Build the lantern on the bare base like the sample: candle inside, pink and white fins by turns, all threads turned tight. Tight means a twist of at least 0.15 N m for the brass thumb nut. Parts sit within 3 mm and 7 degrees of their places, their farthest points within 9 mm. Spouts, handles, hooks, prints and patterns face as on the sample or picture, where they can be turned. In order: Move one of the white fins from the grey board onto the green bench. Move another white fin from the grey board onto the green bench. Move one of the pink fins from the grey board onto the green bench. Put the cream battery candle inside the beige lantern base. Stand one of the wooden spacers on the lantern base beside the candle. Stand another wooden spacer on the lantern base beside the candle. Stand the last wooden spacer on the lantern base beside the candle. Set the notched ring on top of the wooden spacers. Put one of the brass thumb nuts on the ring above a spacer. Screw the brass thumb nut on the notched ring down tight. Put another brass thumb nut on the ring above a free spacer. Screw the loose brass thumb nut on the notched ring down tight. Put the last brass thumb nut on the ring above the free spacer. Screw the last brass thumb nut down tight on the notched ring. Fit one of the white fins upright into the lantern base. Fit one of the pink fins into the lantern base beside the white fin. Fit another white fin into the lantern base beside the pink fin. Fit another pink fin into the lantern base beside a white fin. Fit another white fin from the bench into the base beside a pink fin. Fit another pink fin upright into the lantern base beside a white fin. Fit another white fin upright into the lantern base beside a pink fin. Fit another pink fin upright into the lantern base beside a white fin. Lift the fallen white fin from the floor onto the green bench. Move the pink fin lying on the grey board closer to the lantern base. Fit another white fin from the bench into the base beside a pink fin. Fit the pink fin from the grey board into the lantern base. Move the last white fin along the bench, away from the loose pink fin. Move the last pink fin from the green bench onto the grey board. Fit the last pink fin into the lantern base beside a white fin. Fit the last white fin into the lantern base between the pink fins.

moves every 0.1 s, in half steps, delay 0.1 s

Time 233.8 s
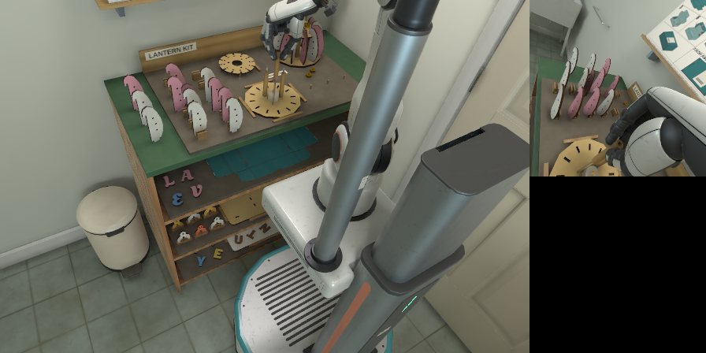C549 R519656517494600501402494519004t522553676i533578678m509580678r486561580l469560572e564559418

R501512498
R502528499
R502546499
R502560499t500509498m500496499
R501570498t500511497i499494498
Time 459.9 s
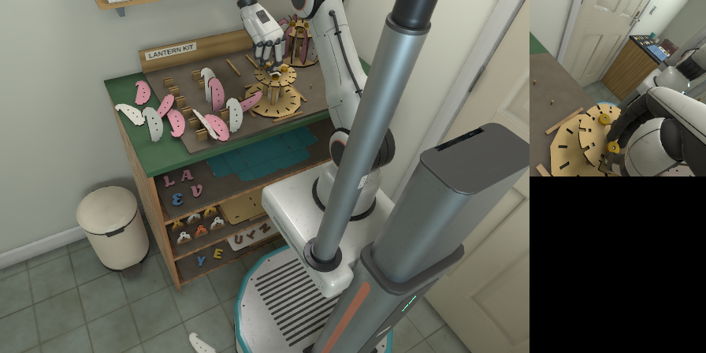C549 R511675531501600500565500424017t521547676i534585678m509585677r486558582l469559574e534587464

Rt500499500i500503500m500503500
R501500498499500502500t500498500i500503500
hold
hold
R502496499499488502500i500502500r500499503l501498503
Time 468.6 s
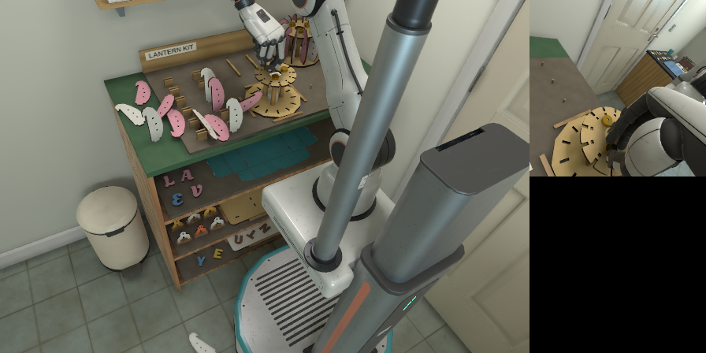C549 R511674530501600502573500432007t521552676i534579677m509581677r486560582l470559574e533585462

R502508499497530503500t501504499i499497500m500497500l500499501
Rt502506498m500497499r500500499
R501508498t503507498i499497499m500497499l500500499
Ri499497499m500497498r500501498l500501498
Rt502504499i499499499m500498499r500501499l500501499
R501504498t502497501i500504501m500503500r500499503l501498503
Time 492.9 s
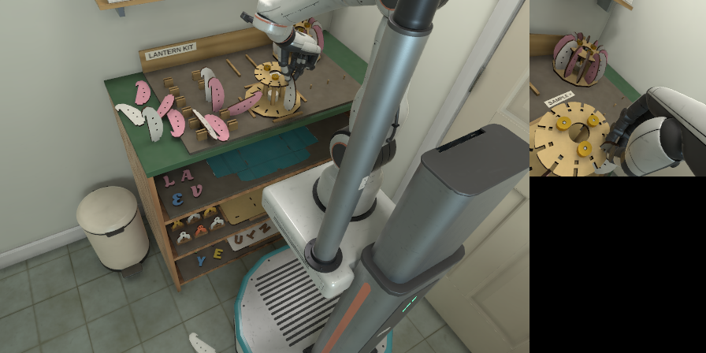C549 R530673514501600507569494572000t522557676i534578678m509577678r486561580l469559573e562558410

R502500501t504535484m498483491
hold
hold
R501500498
hold
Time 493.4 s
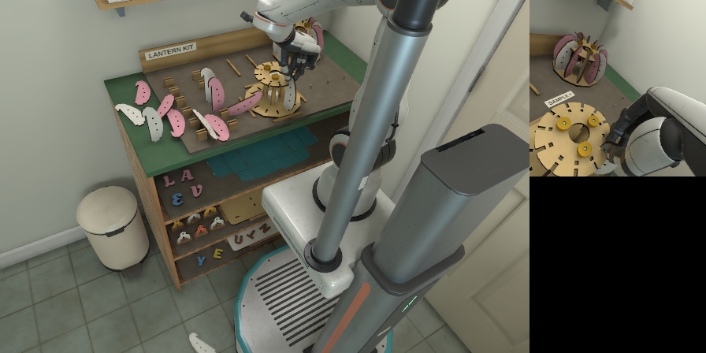C549 R530672514501600507569494572000t521557676i534578678m507577678r486561580l469559573e562559410

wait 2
R501500498499498498500
R501498498499498496500
hold
R501500498
R501504498
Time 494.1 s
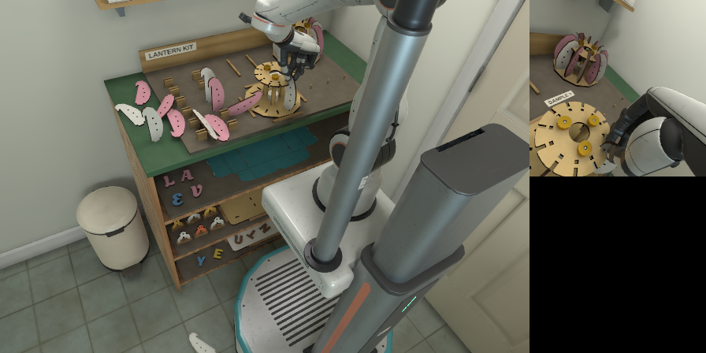C549 R530672514503600507568493573000t521557676i534578678m507577678r486561580l469559573e562559410

R502510499
R502512499
R502514499
R501516498
R501514498
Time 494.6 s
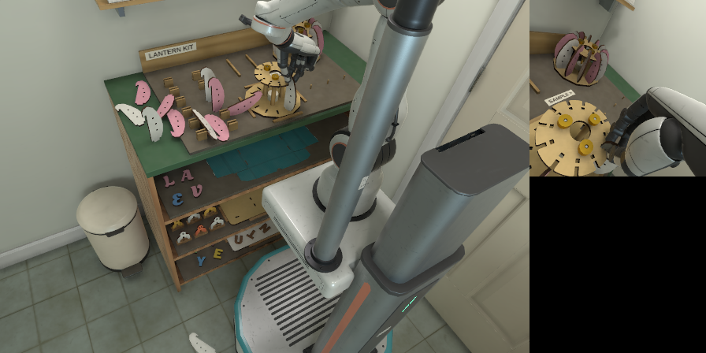C549 R530674514503600507568493573000t521557676i534578678m507577678r486561580l469559573e561559411

hold
R502508499
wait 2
R502512499
R502516499
hold
R502514499
R502508499
R502504499t503527489i497488495m501487494
R502502499t501509497i499496499m500495498
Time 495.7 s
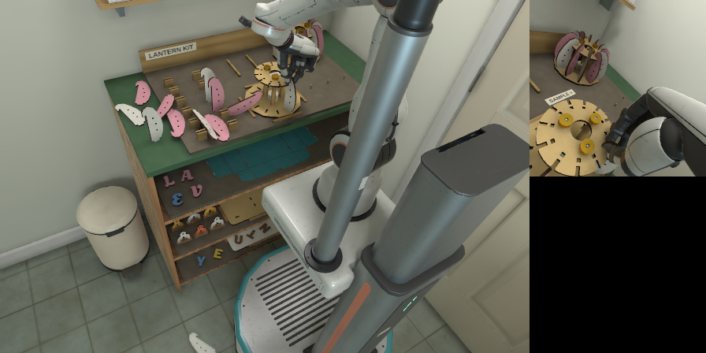C549 R530675514503600507568493573000t521557676i534578678m507577677r486561580l469559573e561559411

Rt500499500i500501500m499500500
Rt500499500m499501500
Rt500499500i500502500m500502500
Rt500498500i500502500m500502500
Rm500502499
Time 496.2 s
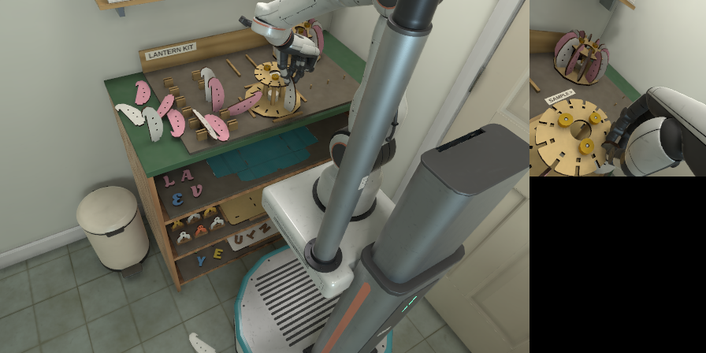C549 R530675514503600506568493573004t522554676i534581678m507579678r486561580l469559573e561559411

Rt500499499
Rt500499500i500499500r500499501l500499501
R500490500t500499500i500499500r500498503l500499502
R500478500t500498501m501501501r500497505l501496504
R501466498i500501500r500496505l501498507
R499460498500498500500t500497500i500503500m501503500r500497505
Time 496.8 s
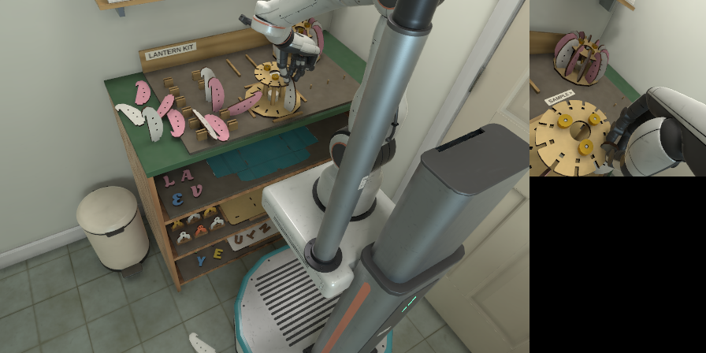C549 R530672514503600506568493573008t521552676i534581678m507581678r486559584l469556576e563559409

R482460499498478501500m501502500r500498504l501499504
R459464497498454501500t500498500m501502500l501500502
R433474495498440501500r500500503l501500502
R411484491498434501500r500500503l501500503
R398494487498432501500r500500503
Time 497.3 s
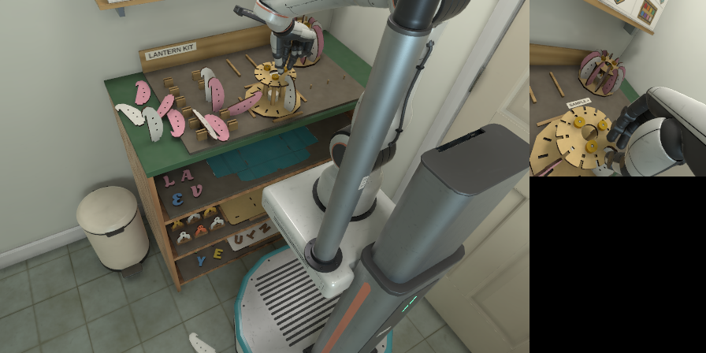C549 R519663512501600505540495592014t521549677i534584678m509584678r486556589l470556582e568559402

R394500486498432501500r500500503l500500502
R393502488497436503500r500501502
R393502488497436503500r500501502
R394504486497436503500
R396504487497438503500
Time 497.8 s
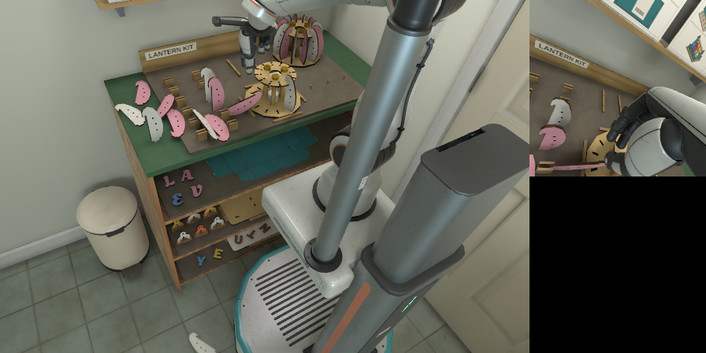C549 R490664509501600502479498598014t521549677i534584678m509584678r486557593l469555584e565558407

R406506489497444503500
R420506489498452501500
R444504491499466504500
R466502495499480504500
R486500496499490504500
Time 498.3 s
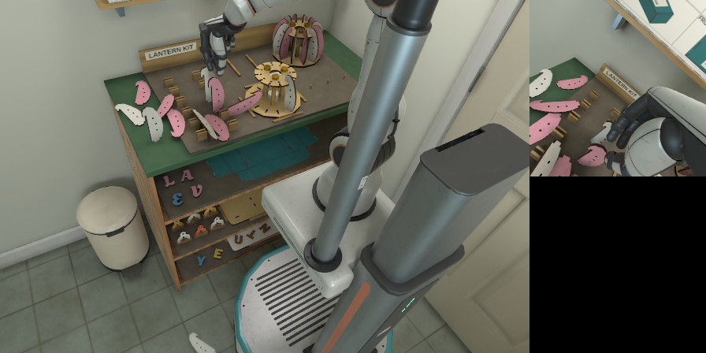C549 R469665506501600500440500580014t521549677i534584678m509584678r486557594l470555584e558559414

hold
R502500499
hold
hold
hold
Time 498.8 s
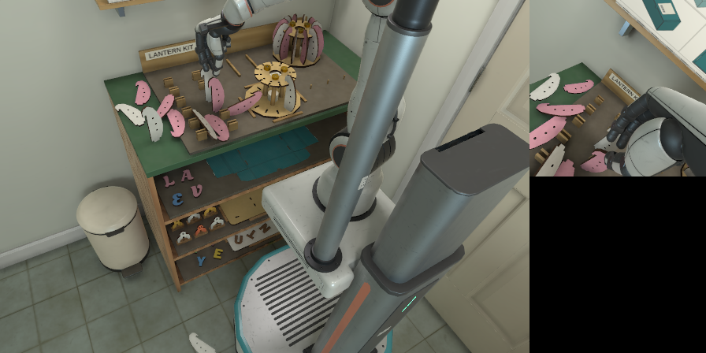C549 R468665505500600500438500579014t521549677i534584678m509584678r486557594l470555584e558559414

hold
R503500497
hold
R502498499
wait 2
R502508501
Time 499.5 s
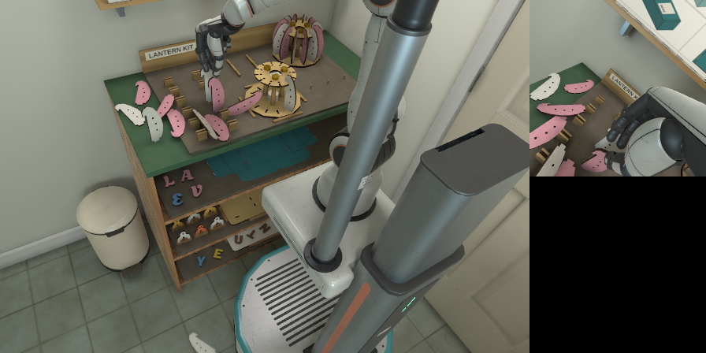C549 R468665505500600500438500579014t521549677i534584678m509584678r486557594l470555584e558559414

R502518501500502500500
R502528501
R502532499
R502530499
R502522499
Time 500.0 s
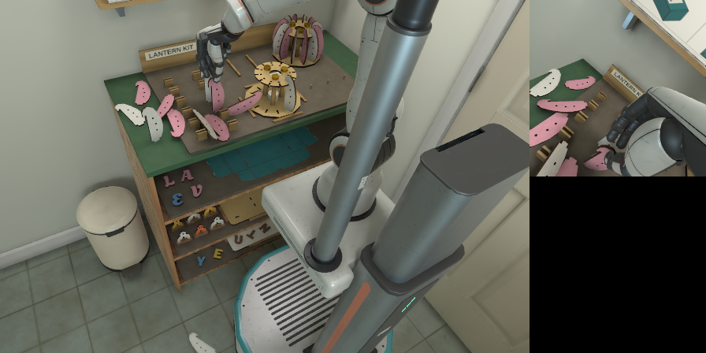C549 R468673505500600500439500579014t521549677i534584678m509584678r486557594l470555584e555560416

R502512499
R502502501
hold
Rt500503500i500497500m500497500
Rt500505500i500495500m500495500
Rt500505500i500495500m500495500
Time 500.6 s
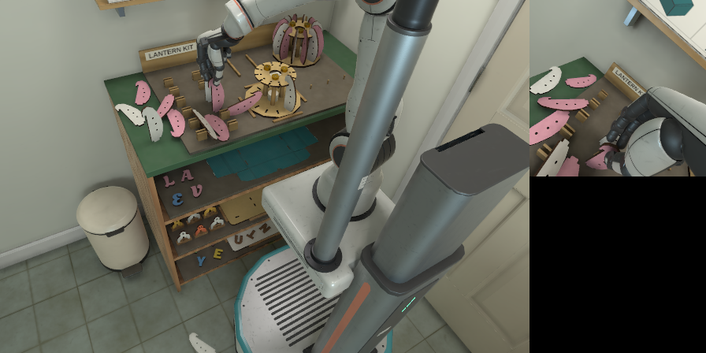C549 R468674505500600500439500579009t521551677i534582678m509582678r486557594l470555584e555560417

Rt500505500i500495500m500495500
Rt500505500i500495500m500495500
Rt500500499i500497500m500499500
Rt501507497i499497498m500497498r500500499l501500499
Rt502515494i498495497m500495496r500500496l501501496
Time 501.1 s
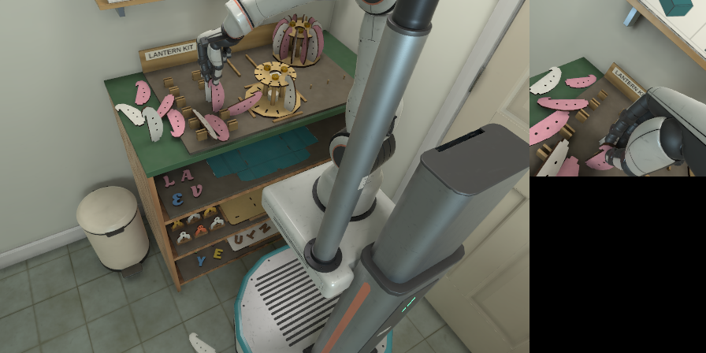C549 R468674505500600500439500579003t521553677i534577678m509578678r486557593l470555584e555560417

R502496499t502521493i498493497m499492496
R502486499t502519494i498492497m499492496r500500496l501501496
R500474500t502517494r500500496l501501496
R500460500r500500496
R502450499r500501496l500501497
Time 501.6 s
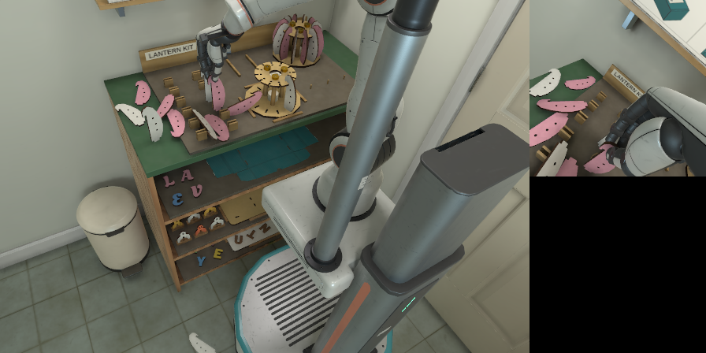C549 R468669505500600500439500579001t521556676i533578678m509578678r486557587l470557578e556559415

R502454499r500501496l500501497
R502466501
R502482501r499501496l500501497
hold
hold
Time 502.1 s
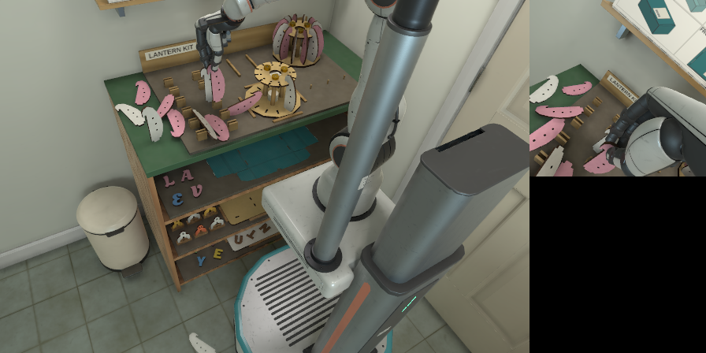C549 R468662505500600500439500579001t521556676i533578678m509578678r486558581l469559574e559559413

R515496500500504500500t502520493i498489496m499490495r500502499l500501499
R529488499500508500500t504532487i497484494m499484492l500500499
R555480496499514498500t504534485i496483493m499483491r500502499l500500499
R580474494499520498500i496483493r499502499
R599472493499524498500
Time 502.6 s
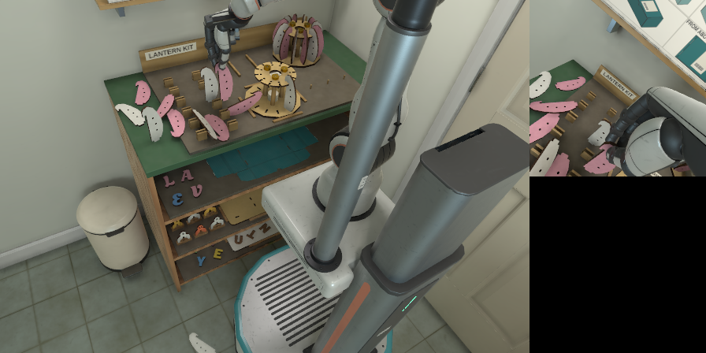C549 R479659505500600499447501585000t521557676i533578678m509577677r486560580l469559573e564558407

R612474491499526498500
R617480488499526498500
R620482486499524496500
R618484492499524496500
R619486496501524496500
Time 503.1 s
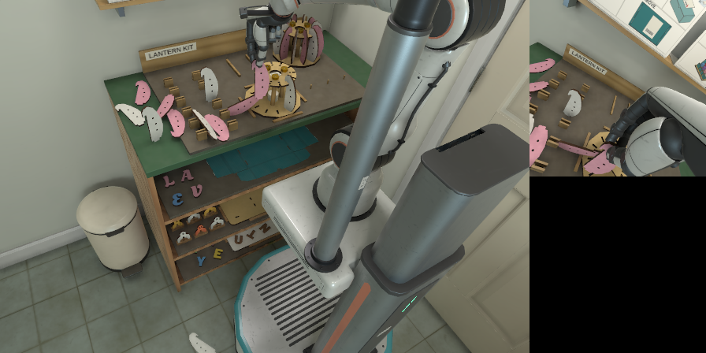C549 R509653503500600499468501595000t521557676i533578678m509577677r485561580l469559572e576561388

R619490503501524496500
R618492507503526495500
R609498517503530495500
R597504526505534495500
R568522541505536497500
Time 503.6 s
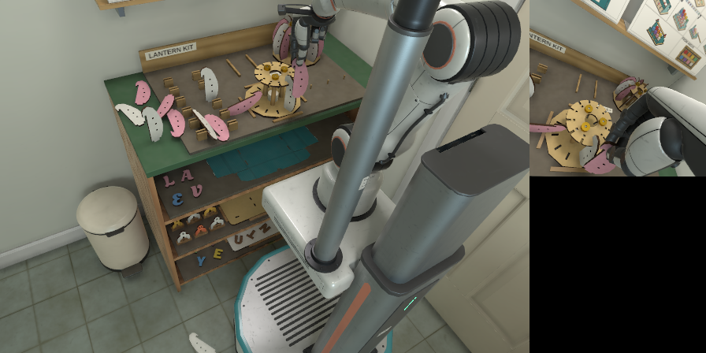C549 R538652506500600502494498600000t521557676i533578678m509577677r485561580l469559572e573564376

R540540550507540498500
R514548549507540496500
R491546543507534496500
R478538536507526496500
R473526524507514498500
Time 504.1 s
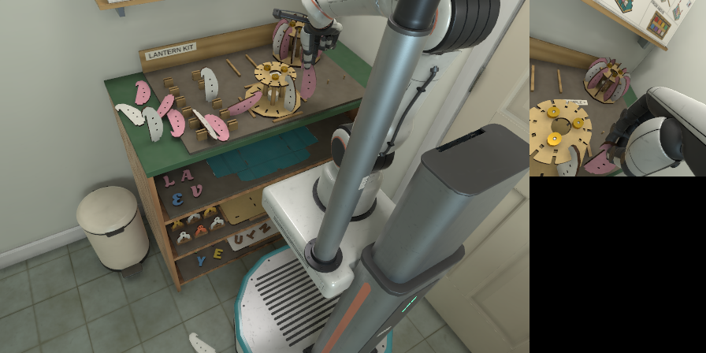C549 R541663518502600506526493596000t521557676i533578678m509577677r485561580l469559572e570560392

R477512510
R487504503
hold
hold
hold
hold
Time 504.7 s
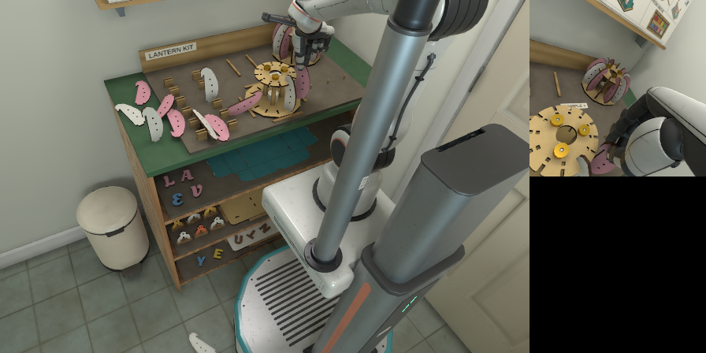C549 R538665520503600508528491596000t521557676i533578678m509577677r485561580l469559572e569559396

R499502502501500502500
R497504503
R495508503499500502500
R496508501
R496508501
R496508501
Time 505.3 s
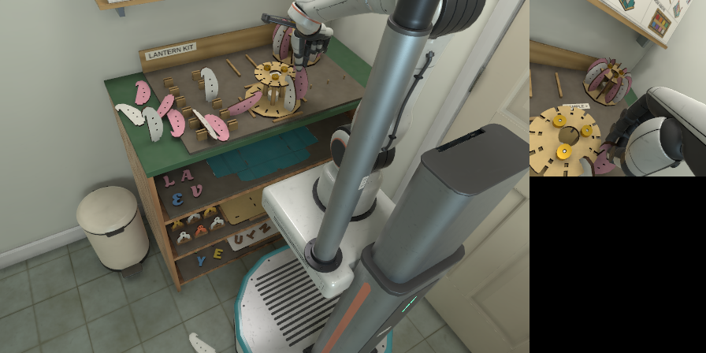C549 R537666520501600508528492596000t521557676i533578678m509577677r485561580l469559572e569559397

R496510501
R496512501
R494512500
R493512502
R493512502
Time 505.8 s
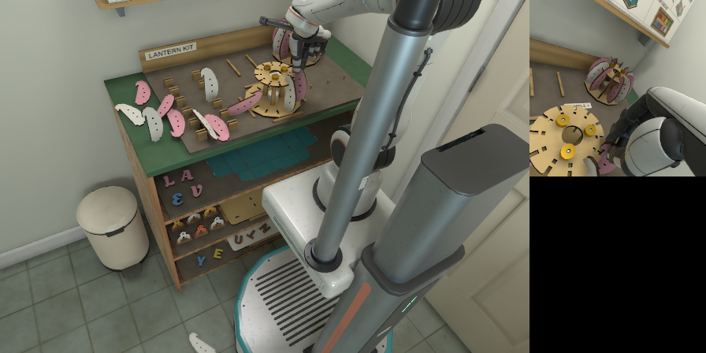C549 R536669521502600508528492596000t521557676i533578678m509577677r485561580l469559572e568559400

R494512500
R496512499
R498512499
R500512500
R501512498
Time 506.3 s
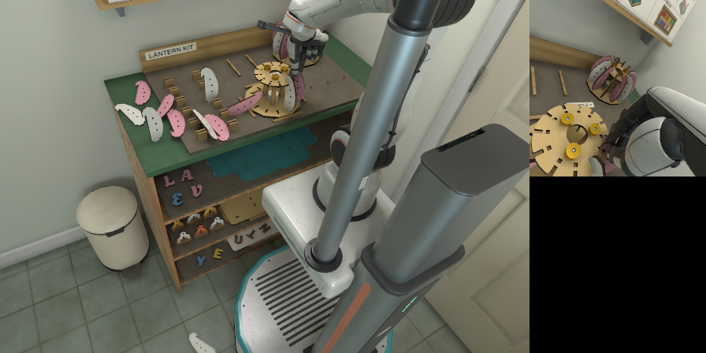C549 R535672521502600508528492596000t521557676i533578678m509577677r485561580l469559572e567559402

R502512499
R501512498
R500514500
R500512500t503532486m498483491
R500508500
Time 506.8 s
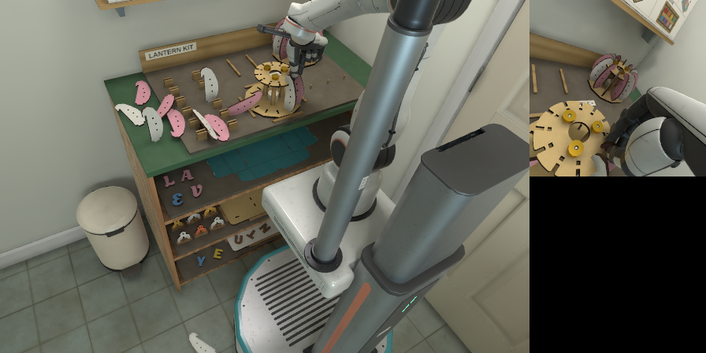C549 R535674521501600508528492596000t521557676i533578678m509577677r485561580l469559572e566559403

hold
hold
R502512499
R502516499
hold
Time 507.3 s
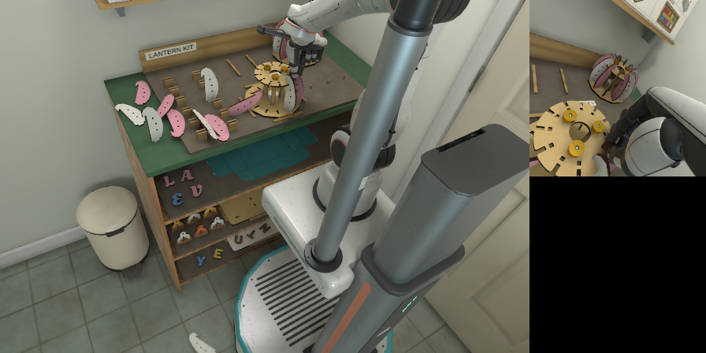C549 R534674521501600509528491596000t521557676i533577678m508577677r485561580l469559572e566558403

Rt505534485
R502510499
R501504498t504526490i498487495m499487494
R501502498t501509497i499495498m500496498
Rt500499500i500501500m500501500
Rt500499500
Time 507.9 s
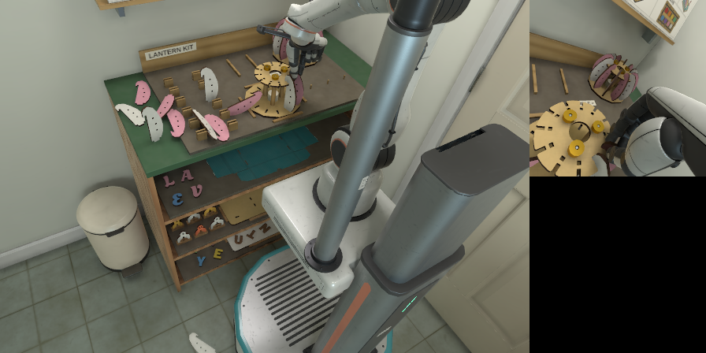C549 R534674521501600508528491596001t521556676i533578678m508578678r485561580l469559572e566559403

Rt500498500i500502500m500501500
Rt500498500m500502500
Ri499501500
hold
R502498501
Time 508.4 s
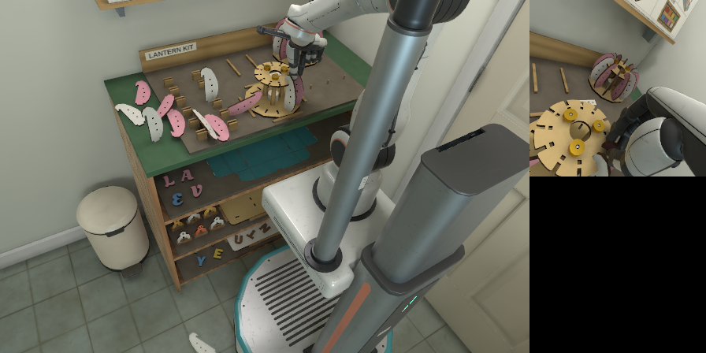C549 R534675521501600508528492596006t521553676i533581678m508581678r485561580l469559572e566559403

R502490501m500499500
R500478500t500499500i501501500m500500499r500498503l501498503
R500466500m500501500r501496505l501497504
R498460499t500496501i501503500m500503501r501497509l500497508
R480462499498490499500m501503501r501499506l500499505
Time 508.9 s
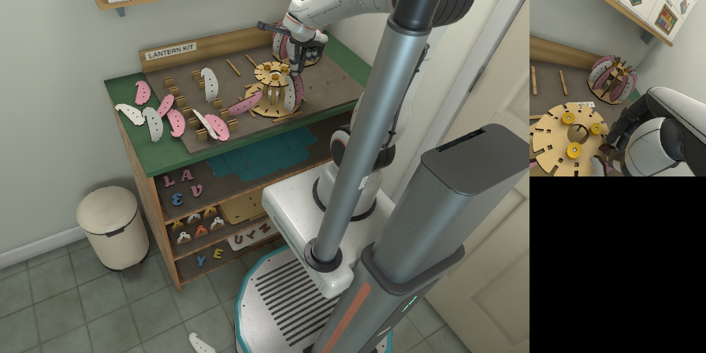C549 R534670521501600509528491596008t521552676i533582678m508581677r486558584l469557576e568559400

R454468500498480501500r500500504
R427478501498474501500t501499500r499500503l501500502
R409488501496470501500r499500503l501500502
R399496500496470501500r500500503l501500502
R395498499496472501500r500500503l501500503
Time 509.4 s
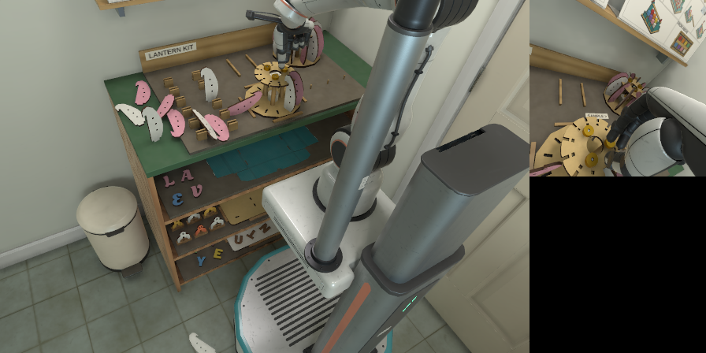C549 R517663521500600506508494600013t521549677i534584678m509584678r486557591l469556582e567559403

R393502498498472501500
R395502499498472501500r500500502
R395504499495472503500
R395504499495472503500
R395504499498472501500
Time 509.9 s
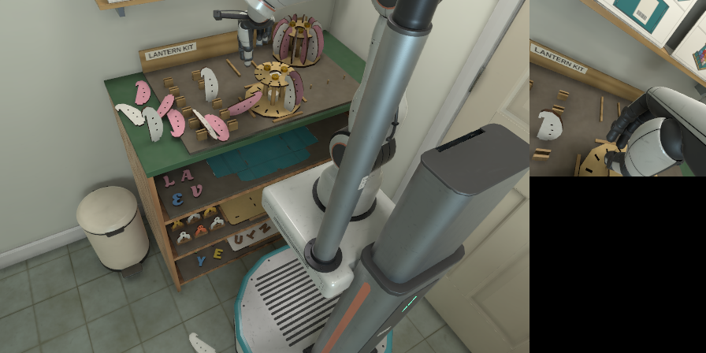C549 R488664520500600502482498598013t521549677i534584678m509584678r486557594l470556584e558559415

R395504497498474501500
R407504498497476503500
R422504498499480504500
R449502499499486502500
R469502498499490502500
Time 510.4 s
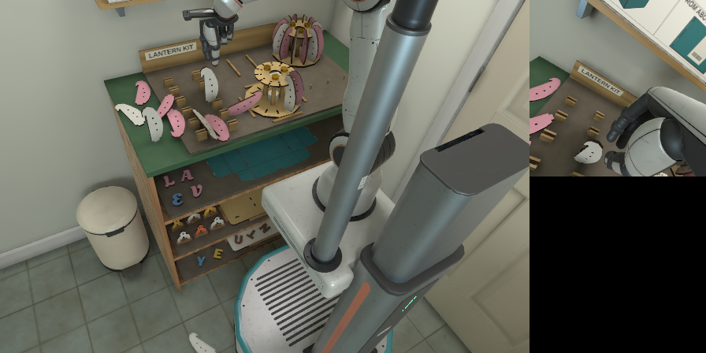C549 R463665519501600500461500592013t521549677i534584678m509584678r486557594l470556584e548562423

R488500499
hold
hold
hold
hold
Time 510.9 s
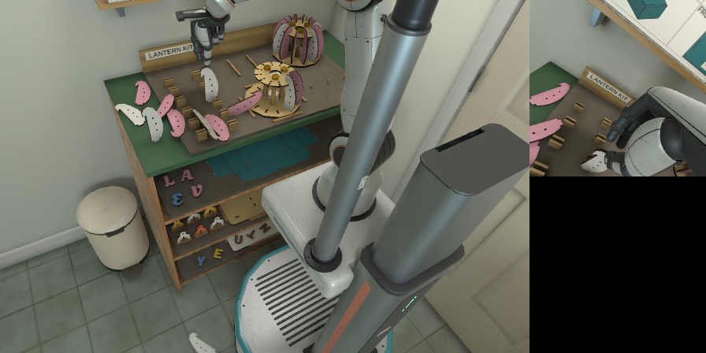C549 R460666519500600500458500591013t521549677i534584678m509584678r486557594l470556584e547562424

R504508499499502502500
R504518499
R504528499500502500500
R502530499
R502528499
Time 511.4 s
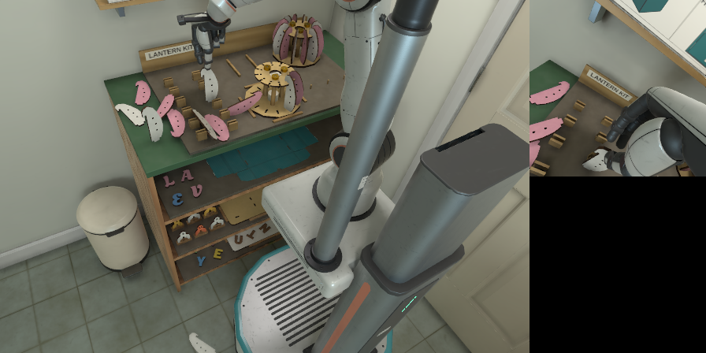C549 R461670519500600500460500591013t521549677i534584678m509584678r486557594l470556584e546563426

R502520499
R502510499
hold
hold
Rt500503500i500497500m500497500
Rt500505500i500495500m500495500
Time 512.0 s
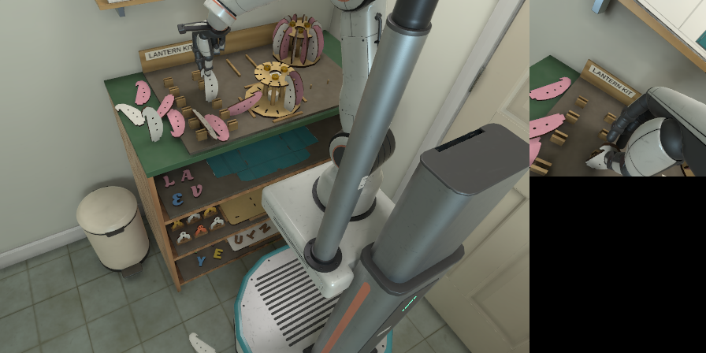C549 R460674519500600500460500591013t521549677i534584678m509584678r486557594l470556584e545563426

Rt500505500i500494500m500494500
Rt500505500i500494500m500494500
Rt500505500i500494500m500494500
Rt500504499i500498499m499498499
Rt501511496i499496498m499496497r500500497l500500498
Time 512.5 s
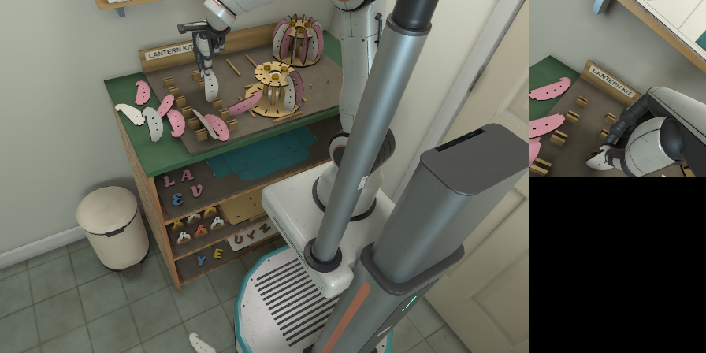C549 R460674519500600500460500591003t521553678i534577679m510577679r486557594l470556584e545563426

Rt502519493i498493496m499493495r500500496l501500496
Rt502519492i498491496m499492495r500500496
R502488501t502519493i498490496m499490495r500500496l501501496
R502474499t502518494m499490496r500500496l501501496
R502456499r500500496
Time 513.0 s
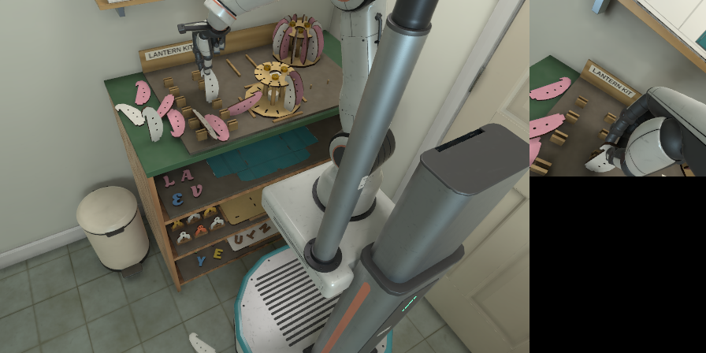C549 R460673519500600500460500591000t521555676i534577678m508577678r486557589l470556579e546563426

R502448499m500491496r500501496l500501497
R502452501r500501496l500501497
R502466499
R502484499r499501496l500501497
hold
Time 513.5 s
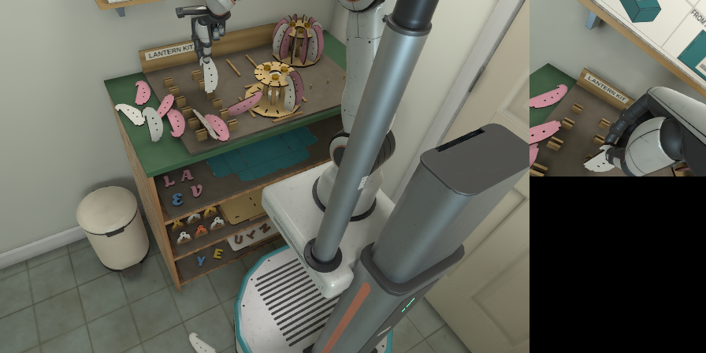C549 R461662519500600500460500591001t522555676i534577678m509577678r486558583l470558575e548562423

hold
R513498506t502522492i497489496m499489495r500502499l500501499
R527498515t504534485i496483493m498484491
R548498529502502501500t504535485i495482493m498483491r500502499
R566498540502504501500t504536484
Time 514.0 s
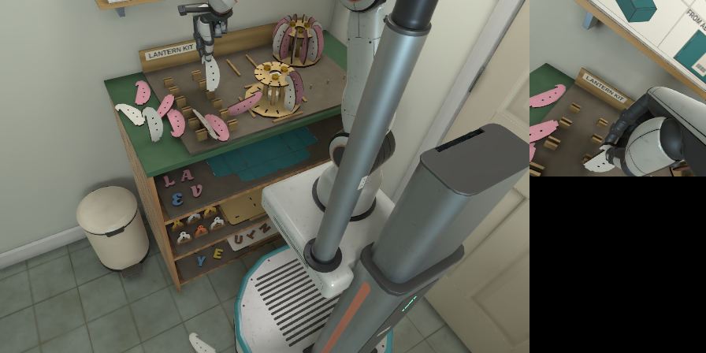C549 R464662522500600500460500592000t522556676i534577678m509577678r486560580l469560572e550561423

R582498549502504501500m499483491r499501499
R593500556500506500500
R596500559502506501500
R596500559502504499500
R599500555502504499500
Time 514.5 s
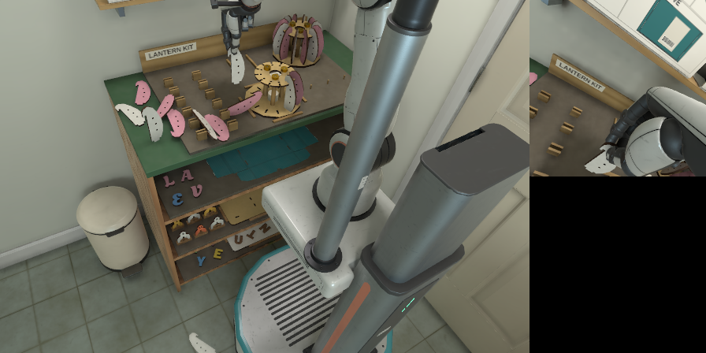C549 R487663536499600501464499593000t521556676i533577678m509577678r485561580l469560572e555561425

R600500551502506499500
R602502544502508499500
R605502534502510499500
R611502519502510499500
R611498503504508499500
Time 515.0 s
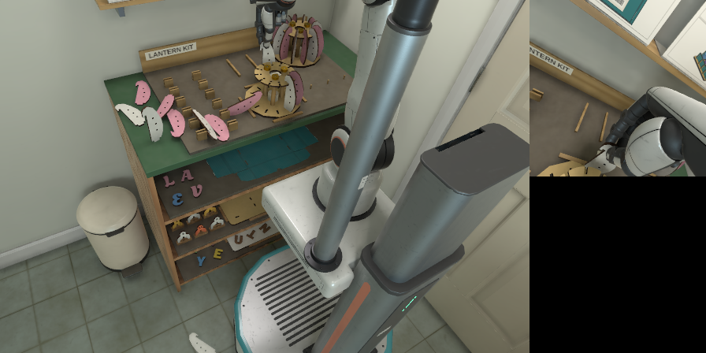C549 R514664549499600502470498595000t521556676i533577678m509577678r485561580l469560572e559561426

R608498477504508499500
R600500452502506499500
R579498436501506496500
R560498429501506496500
R529502437
